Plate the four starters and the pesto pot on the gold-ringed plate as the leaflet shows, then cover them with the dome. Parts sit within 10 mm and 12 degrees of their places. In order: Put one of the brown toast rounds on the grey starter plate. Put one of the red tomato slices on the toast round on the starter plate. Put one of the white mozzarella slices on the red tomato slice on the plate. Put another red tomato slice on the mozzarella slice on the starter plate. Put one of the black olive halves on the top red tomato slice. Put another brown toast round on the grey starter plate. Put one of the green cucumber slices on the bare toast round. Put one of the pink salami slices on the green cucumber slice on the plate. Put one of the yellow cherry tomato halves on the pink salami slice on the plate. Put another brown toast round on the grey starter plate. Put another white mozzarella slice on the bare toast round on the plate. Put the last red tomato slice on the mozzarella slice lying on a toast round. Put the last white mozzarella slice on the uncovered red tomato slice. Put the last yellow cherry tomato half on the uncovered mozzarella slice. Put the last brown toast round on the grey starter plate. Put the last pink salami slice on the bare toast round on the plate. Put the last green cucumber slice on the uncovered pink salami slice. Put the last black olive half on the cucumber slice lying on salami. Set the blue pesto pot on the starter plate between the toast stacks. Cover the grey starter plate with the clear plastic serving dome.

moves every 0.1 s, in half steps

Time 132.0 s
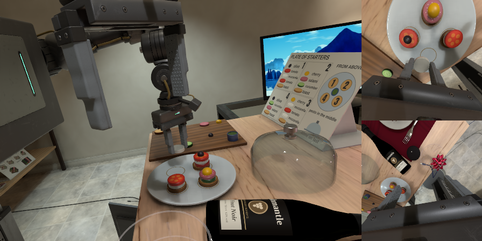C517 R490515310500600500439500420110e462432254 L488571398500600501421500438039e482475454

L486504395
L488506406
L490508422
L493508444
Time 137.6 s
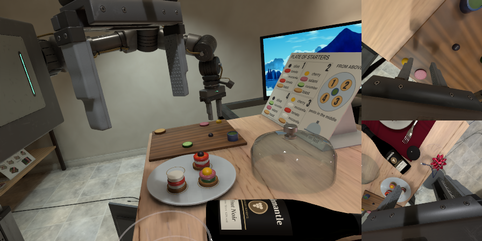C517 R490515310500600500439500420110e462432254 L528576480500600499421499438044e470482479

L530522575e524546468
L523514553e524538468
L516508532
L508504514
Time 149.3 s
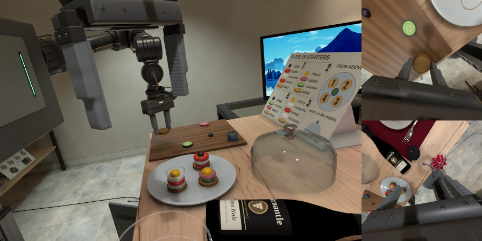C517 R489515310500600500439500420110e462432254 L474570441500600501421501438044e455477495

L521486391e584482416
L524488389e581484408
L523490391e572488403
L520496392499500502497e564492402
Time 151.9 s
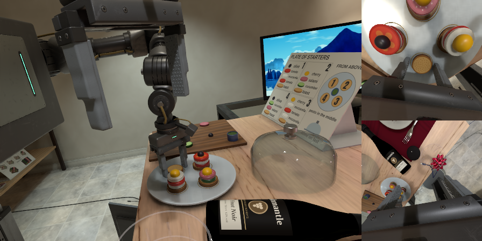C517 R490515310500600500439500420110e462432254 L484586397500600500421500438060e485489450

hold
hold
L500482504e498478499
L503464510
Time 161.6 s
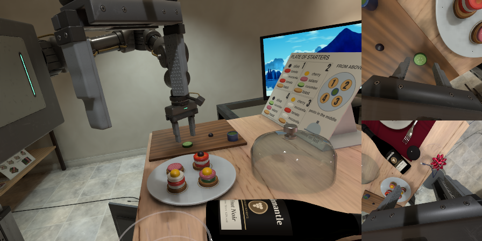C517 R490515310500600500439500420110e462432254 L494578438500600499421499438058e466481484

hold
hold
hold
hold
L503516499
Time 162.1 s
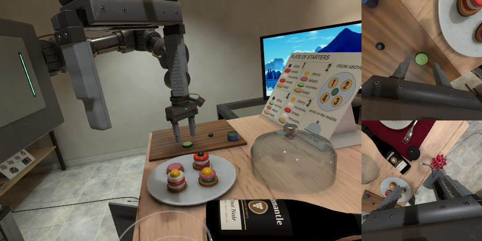C517 R490515310500600500439500420110e462432254 L494579439500600500421500438058e466482485

L503532499
L501532498
L500520500500500500476
L500510500
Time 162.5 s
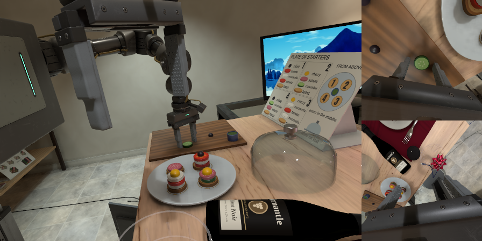C517 R490515310500600500439500420110e462432254 L495584438500600500421500438058e467485484

hold
hold
hold
hold
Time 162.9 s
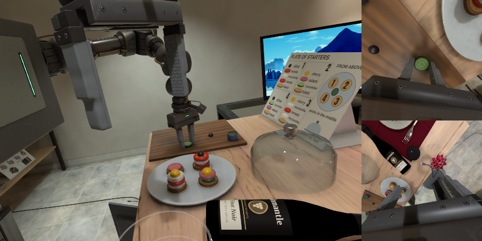C517 R490515310500600500439500420110e462432254 L495585438500600500421500438037e467486484

L500498500
L498484495500500500497e501482496
L494468483
L489452460
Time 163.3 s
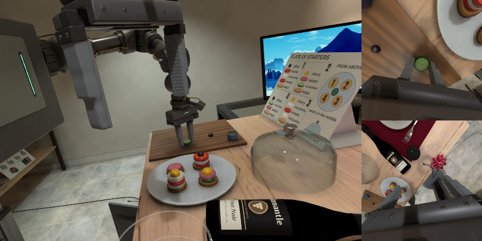C517 R490515310500600500439500420110e462432254 L494581436500600500421500438037e467483483

L482448438
L479448418
L476454404
L472464396e544470416
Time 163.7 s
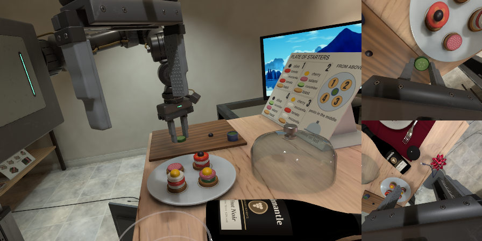C517 R490515310500600500439500420110e462432254 L489570419500600500421500438037e473477474

L470474395
L474486403500500500500
L478498420
L485506443
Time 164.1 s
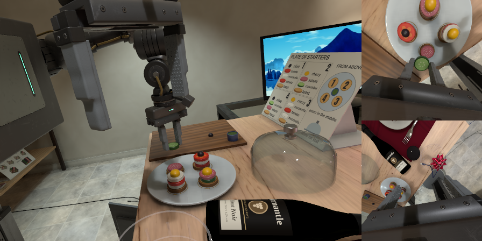C517 R490515310500600500439500420110e462432254 L484568400500600501421500438037e481474456

L489510466
L495508483
hold
hold
hold
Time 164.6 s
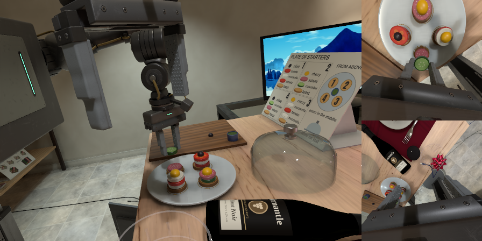C517 R490515310500600500439500420110e462432254 L483570397500600500421500438037e483475452

L500520500
L501540498
L500550500
L502544501
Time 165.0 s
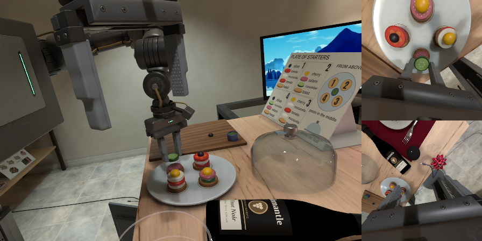C517 R489515310500600500439500420110e462432254 L483575397500600500421500438037e484480451

L500534500
L498520499
L498508499e501498496
L500504500500500500512e501496498
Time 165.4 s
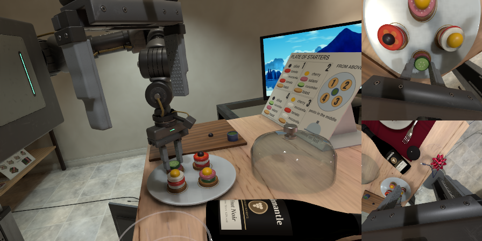C517 R490515310500600500439500420110e462432254 L483581397500600500421500438037e485484450

hold
hold
hold
hold
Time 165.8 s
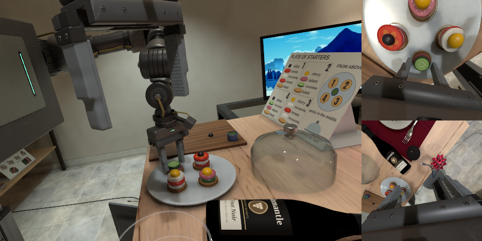C517 R490515310500600500439500420110e462432254 L484581397500600500421500438049e485484450

hold
L500482504
L507464511
L519452530
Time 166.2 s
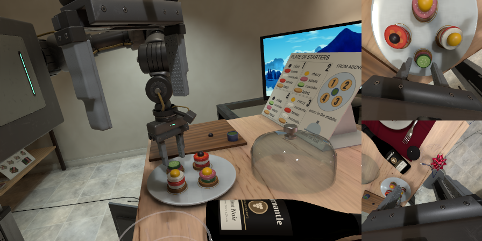C517 R490515310500600500439500420110e462432254 L484578398500600500421500438049e484481452

L531452554500500500489
L544462576
L555478593
L560494599e464490570
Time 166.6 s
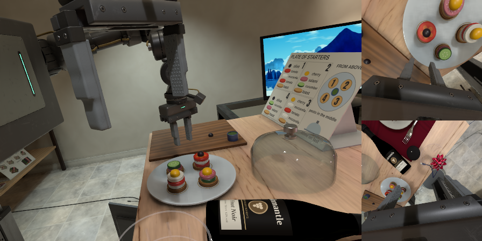C517 R489515310500600500439500420110e462432254 L494570414500600500421500438038e478476465

L560502599e467498560
L560508599e470504553
L558514598e473508545
L557520595e479510535
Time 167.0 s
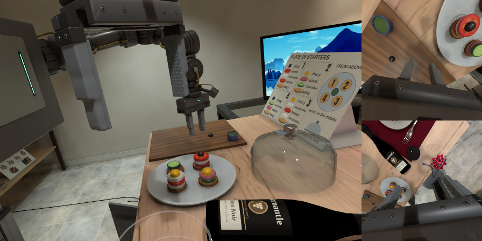C517 R489515310500600500439500420110e462432254 L506572435500600500421499438038e472476476

L557524594501500498500
L551526583
L543524569
L531518550
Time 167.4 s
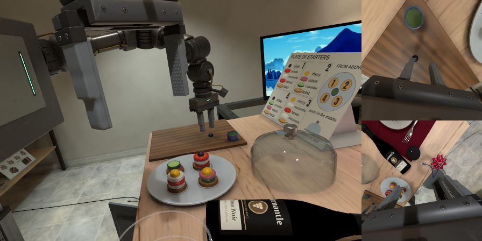C517 R490515310500600500439500420110e462432254 L516577450500600500421500438038e470480480

L519512530
L508508514
hold
hold
hold
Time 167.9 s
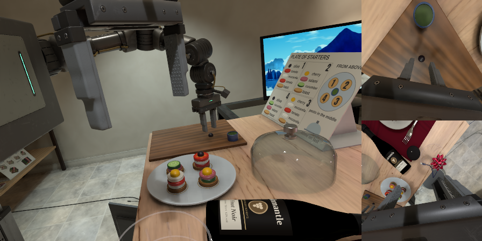C517 R490515310500600500439500420110e462432254 L518578454500600500421500438038e470481480

L500516500
L501534503
L499534502
L499522502500500500478
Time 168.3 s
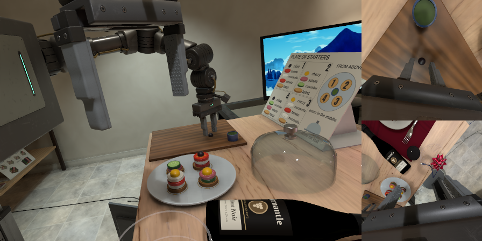C517 R490515310500600500439500420110e462432254 L518583454500600500421500438038e470485479

L500510500
hold
hold
L500500500
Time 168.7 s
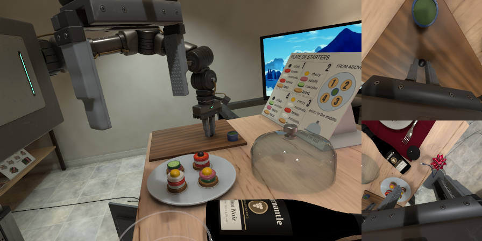C517 R490515310500600500439500420110e462432254 L518585454500600500421500438019e470486479

hold
L498498499
L495486492
L488470481
L476460461e496466500
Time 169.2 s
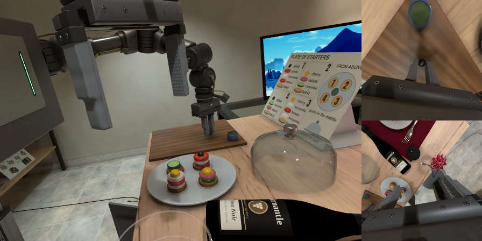C517 R490515310500600500439500420110e462432254 L517582453500600500421500438019e470484480

L464456442
L454458423
L447462412
L444468409
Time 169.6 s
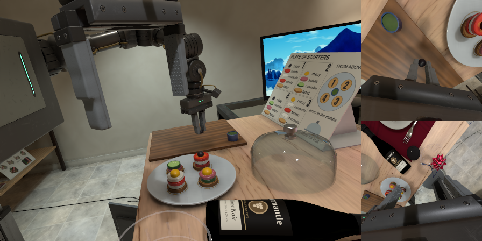C517 R489515310500600500439500420110e462432254 L508574438501600500421501438019e470478478

L443474406
L443478405
L442482404e530480443
L442486404e532484437
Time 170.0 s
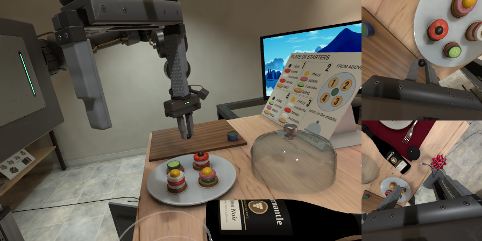C517 R490515310500600500439500420110e462432254 L495568416501600500421501438019e475474470

L443492406e533492429
L446500414
L456506428
L469508450
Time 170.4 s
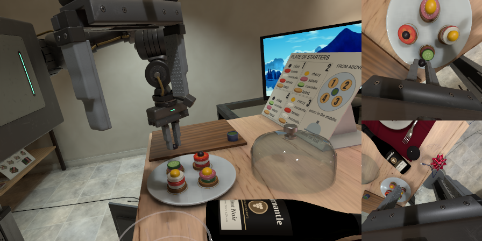C517 R490515310500600500439500420110e462432254 L485569400501600500421501438019e481474456

L481508470
L492506486
hold
hold
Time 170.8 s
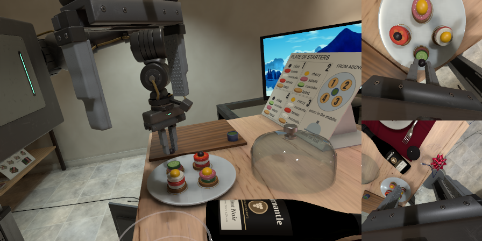C517 R490515310500600500439500420110e462432254 L483570397500600500421500438019e483475452

hold
hold
L499516502
L499532502
L497538501
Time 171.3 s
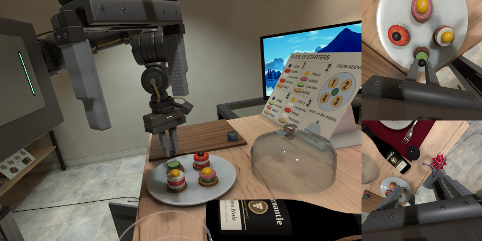C517 R489515310500600500439500420110e462432254 L483572397500600500421500438019e483478452

L499534502
L499526502
L500518500
hold
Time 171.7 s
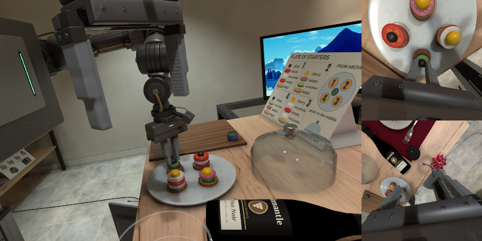C517 R490515310500600500439500420110e462432254 L483578397500600500421500438019e484482452

L498504499500500500510
hold
hold
L500500500
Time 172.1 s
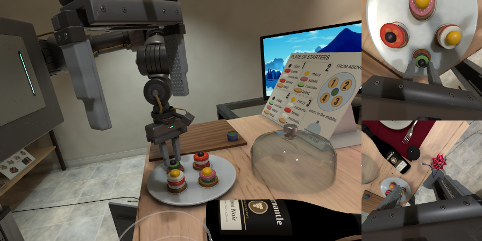C517 R490515310500600500439500420110e462432254 L483579397500600500421500438029e484483451

hold
hold
L502484501500502500500
L505464504500504500500
L515444512500510500500
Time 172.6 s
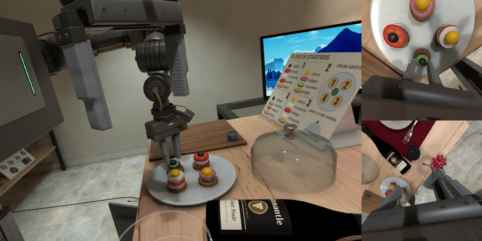C517 R490515310500600500439500420110e462432254 L484576397500600500420500439029e484480452

L528434521502516501529e484442522
L548440537502520501500e479446535
L567456550500522500500e477464539
L580476561499522502500e480480537
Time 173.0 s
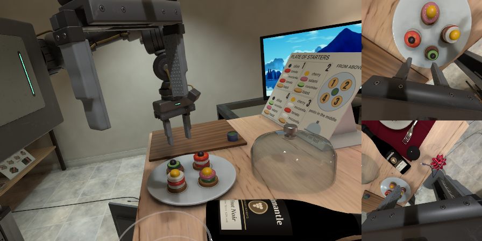C517 R489515310500600500439500420110e462432254 L493564404500600500413500450057e480471458

L585494565499522502500
L585508565500522500500
L583518565501524498500
L581524564501524498500
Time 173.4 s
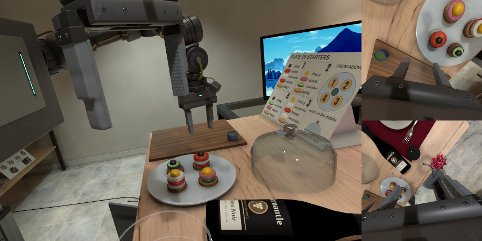C517 R490515310500600500439500420110e462432254 L508564416499600500407499463058e478471463

L581528564501522498500
L582534562501522498500
L579536559501522498500e516520474
L570534553501520498500e517522470
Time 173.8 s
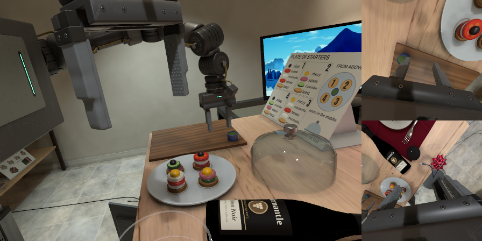C517 R490515310500600500439500420110e462432254 L527571431499600500402499480058e480476461

L558530545503518499500e517532472
L540524530503514499500e511532483
L525516518501508498500e507522488
L512508509e503514497
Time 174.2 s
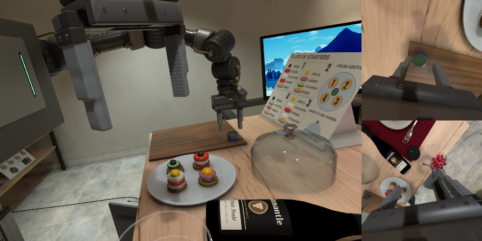C517 R490515310500600500439500420110e462432254 L536576438500600500400500490058e482481456

hold
L498500499500500500500
hold
hold
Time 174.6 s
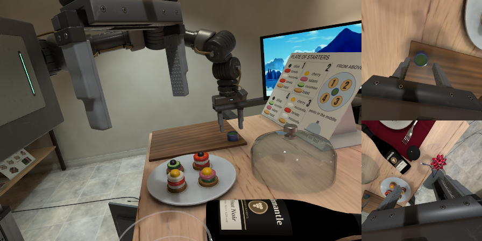C517 R490515310500600500439500420110e462432254 L536576438500600500400500491058e482482457

L501518498
L501534498
L500534500
L500522500500500500478
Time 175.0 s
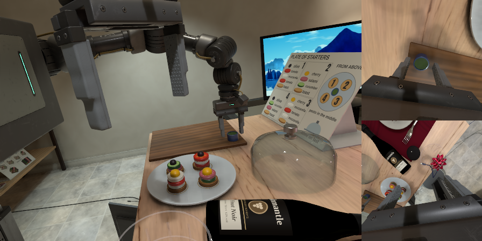C517 R490515310500600500439500420110e462432254 L536581438500600500400500491058e483486456

L500510500
L498504499
hold
hold
